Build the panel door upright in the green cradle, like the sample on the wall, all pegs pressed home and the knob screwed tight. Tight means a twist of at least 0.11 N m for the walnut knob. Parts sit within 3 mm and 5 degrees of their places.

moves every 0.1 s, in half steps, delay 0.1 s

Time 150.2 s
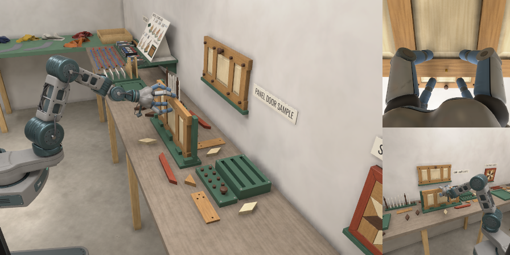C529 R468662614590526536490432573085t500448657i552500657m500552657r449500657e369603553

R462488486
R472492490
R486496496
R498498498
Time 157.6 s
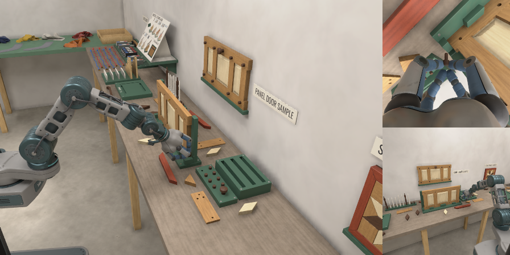C529 R490696548555575536570435529012t500480657i519500657m500511653r490500652e395609511

R417518585533560560500
R423518599527560556500
R431518607521558550500t500513494
R439516609516558542500
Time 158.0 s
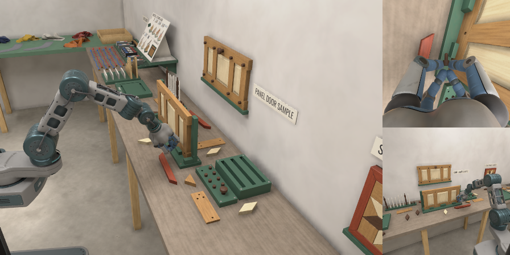C529 R472700566535586537593471479011t500481656i518500657m500511653r491500652e391607521

R443514611512558536500
R445514615510558530500
R447514615508558524500
R447512615508560520500
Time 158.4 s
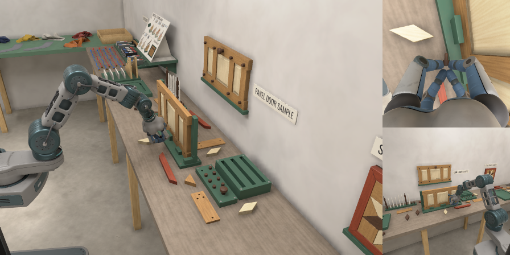C529 R459703590526591533580499439011t500480656i518500657m500511653r491500652e388608538

R447512615508560516500
R447512615510560510500
R447512615512562504500
R447510615516562500500
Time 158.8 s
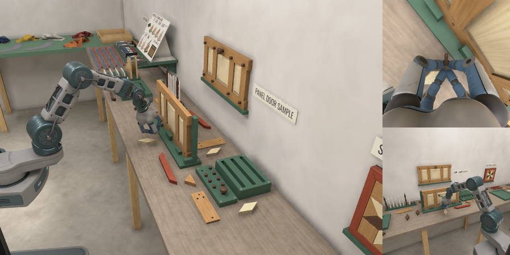C529 R447706615528592527545512411011t500480656i518500657m500511653r491500652e381610557

R447510615518564498500
R453512615522566494500
R459514616526564490500
R481514602526556488500
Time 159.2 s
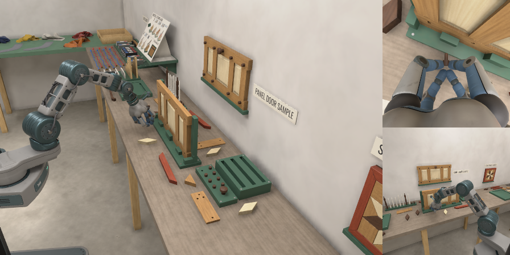C529 R437709640540589523500525403011t500480656i518500657m500511653r491500652e370616577

R505512580522542488500
R527508548514524492500
R536504524
R528500506
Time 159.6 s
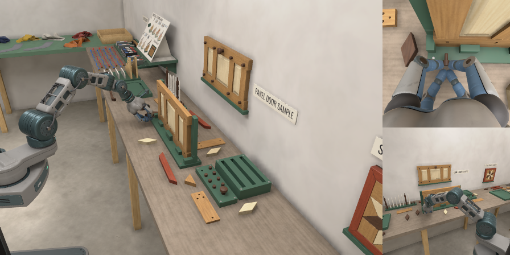C529 R436711658553582521472540413011t500480656i518500657m500511653r491500652e365627592

Rt500511495i483499491m500493496r506500496
Rt500506497i489499495m500499499r500500499
Rt500505498i492499496m500501500r498500501
R502500500i492499496
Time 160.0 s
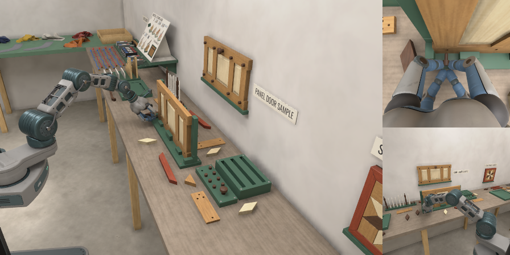C529 R440711659553582521472540413012t500480656i519500657m500511653r491500652e366629592

R506498502500498498500i491499496
R512498502500496498500i491499496
R514500502500496500500i491499496
R512500502i491499496
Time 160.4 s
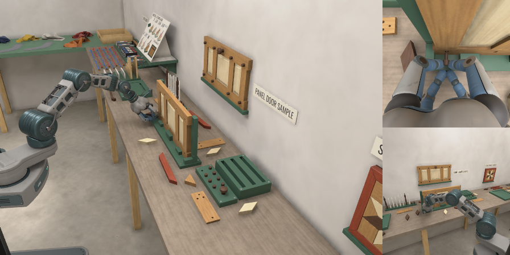C529 R441711659554582522474541412014t500480657i519500657m500513653r489500653e367630592

Ri491499496
Ri491499496
Ri491499496
Ri491499496
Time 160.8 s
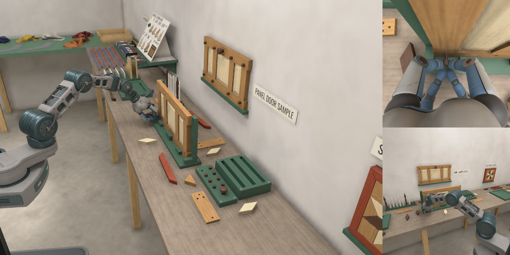C529 R442711659553582522475541412014t500480657i519500657m500513653r489500653e368631592

R502500500i491498496
R506500502i491498496
R512498504i491498496
R516498504t500507497i490498495m500498499r502500499
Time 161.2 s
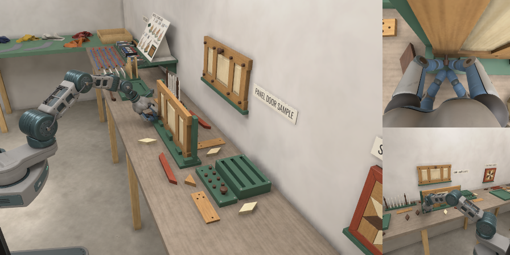C529 R443711660553582522474540412014t500480657i519500657m500513653r489500653e368631592

R518500504t500508496i488498494m500496498r504500498
R516500504t500510496i487498494m500494497r506500497
Rt500511495i484498493m500492496r508500496
Rt500512494i483498491m500491495r509500495
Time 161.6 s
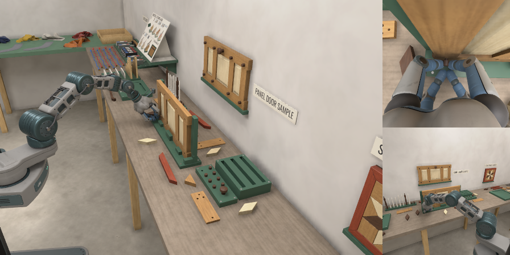C529 R444711660553582522474540412013t500480657i518500656m500512653r490500653e369634593

Rt500514493i480498489m500489493r510500493
Rt500510495i485499492m500492495r507500495
R500498498t500503499i495499498m500498499r502500499
R494498496t500499500i501500500m500502500r498500500
R490500494t500497500i503500500m500504501r496500501
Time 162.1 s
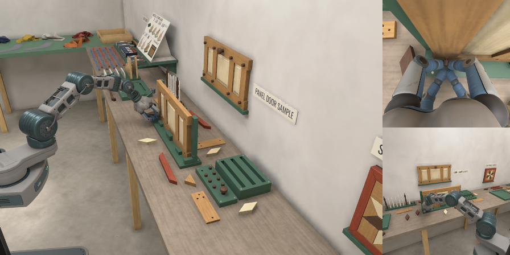C529 R444711660553582522474541412013t500479657i518500656m500511652r491500652e369633593

R486500494t500496499i504500499m500505500r495500500
R484500494i503500499
R484500496t500498500i503500500m500503500r496500500
R490500498i503500501m500506503r492500503
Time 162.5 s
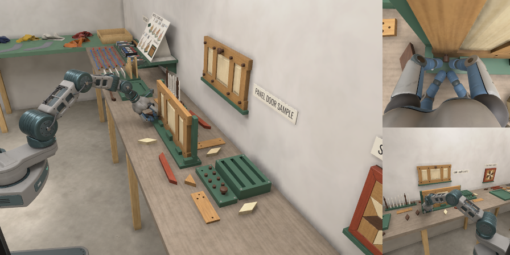C529 R442711659553582523475541412022t500475656i522500656m500516653r486500653e368630592

Rt500499501i503500501m500507503r491500504
Rm500507504r491500504
Rm500506503
R500500498r496500501
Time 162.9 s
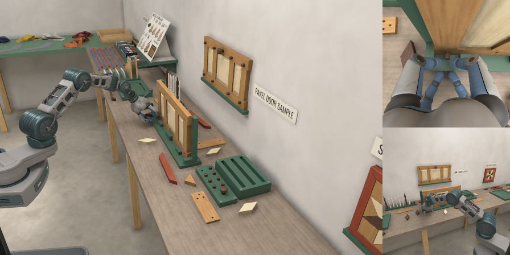C529 R441711659553582522474541412030t500474657i525500657m500522656r478500656e367629592

Rr498500501
R502498498t500504500i496500500m500495500r503500500
R504496500r504500501
R506496502500502500500t500504500i496500500r504500500
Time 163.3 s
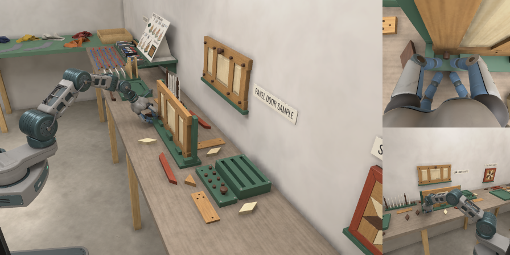C529 R441711659553582522475541412029t500475657i524500657m500524658r476500657e367629592

R506496502t500504500i496500500m500495500r504500500
R504496502500502500500t500504500i496500500m500495500r505500500
R504496500t500504500i496500500m500495500r505500500
R506498502500502500500t500504500i496500500m500495500r505500500
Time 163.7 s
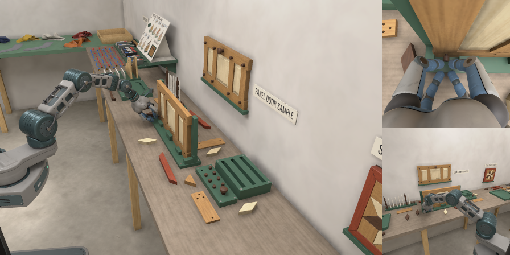C529 R442710659553582522473541413018t500480657i520500657m500518658r481500657e367630592

R510498504t500504500i496500500m500495500r505500500
R512500504t500504500i496500500m500495500r505500500
R516500504t500504500i496500500m500495500r505500500
R520500504t500505500i495500500m500495500r505500500
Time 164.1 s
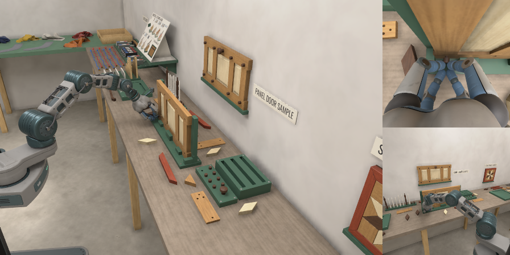C529 R443710660553582521473540413009t500484658i516500657m500512658r486500658e368632593

R524500506t500505500m500494500r505500500
R528500508t500506499i495500500r506500499
R532500510t500507499i494500500r507500499
R534502512t500507499
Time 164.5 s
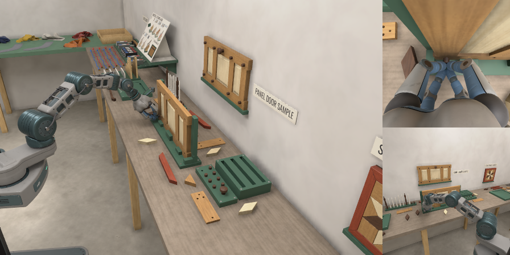C529 R444710660553582520472540412004t500488658i514500658m500510659r488500659e368634594

R536502514i493500499
R538504514i492500499
R540504514t500516491i478500487m500477486r524500486
Rt500528481i461500471m500460469r541500469
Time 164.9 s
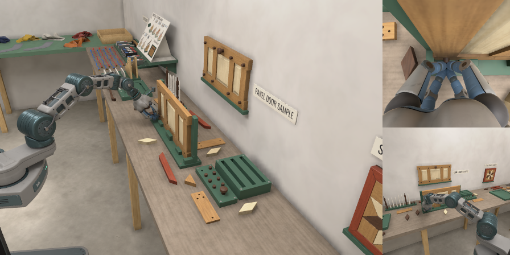C529 R444709660552583520472539412003t500488660i514500660m500510660r489500660e369636595

Rt500537470i450500453m500450451r551500451
Rt500537471m500452453
R530504510t500533475i454500460m500457459r545500458
R516504504t500515487i474500480m500479481r523500480
R494502496t500492497i502500495m500509496r493500495
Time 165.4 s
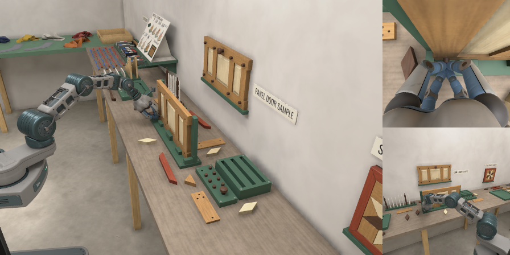C529 R444709660553583520472539412000t500488659i514500659m500507658r491500659e369636594

R470498486t500485499i514500499m500520500r482500499
R456484464494490502500t500483500i517500500m500519501
R460470446482474502500t500489501i513500502r487500502
R489466426470458502500
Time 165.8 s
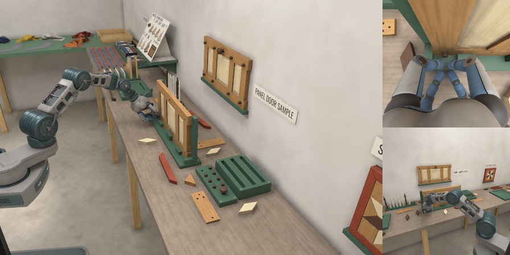C529 R440708657553582521475539412027t500476657i522500657m500521657r478500657e366626590

R517462406462446502500t500500501
R535458392460438500500
R543458390462436500500
R545458390464436500500t500501500
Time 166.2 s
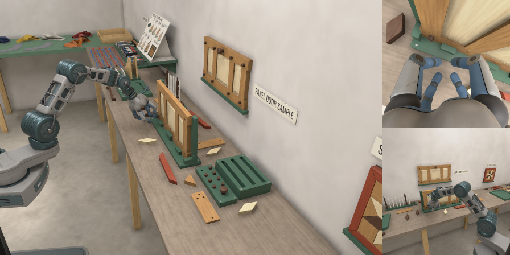C529 R441700638546587519510516402037t500472658i528500657m500527657r473500658e368614577

R547460390468438498500
R549462391470438496500
R549462391472438494500
R547464391474440494500
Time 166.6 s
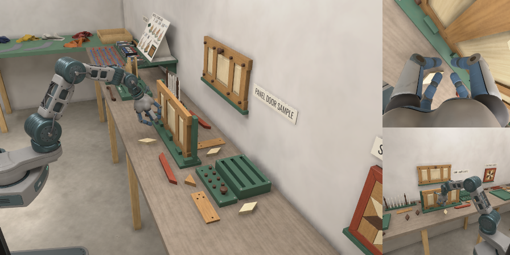C529 R450692615540590517554492416036t500473658i528500657m500527657r473500658e374607560

R547466391476440492500
R547470391478438488500
R545472392478438486500
R547474393478440482500
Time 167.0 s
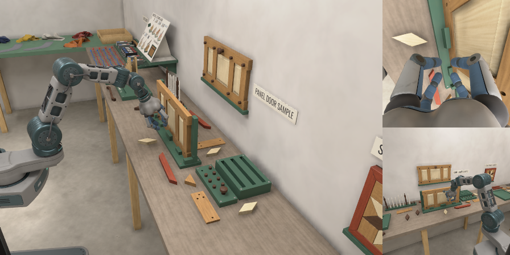C529 R461685592539590519584474452036t500473658i528500657m500527657r473500658e377603543

R549478393476440480500
R551482391476442476500
R553486393476442472500
R559492397474442468500
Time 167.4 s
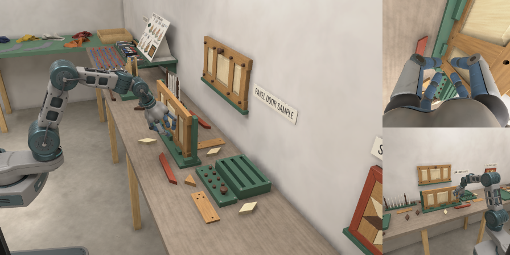C529 R471680568543587522590456497036t500473658i528500657m500527657r473500658e379601528

R567502401472442464500
R575510409470444460500
R583518417468448456500
R587530427469452454500
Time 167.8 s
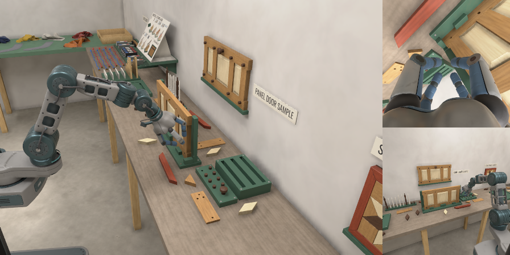C529 R486679547555579526567439543036t500473658i528500657m500527657r473500658e384602515

R591544435467456452500
R587554449469462454500
R572562465474472462500
R554564483482482472500
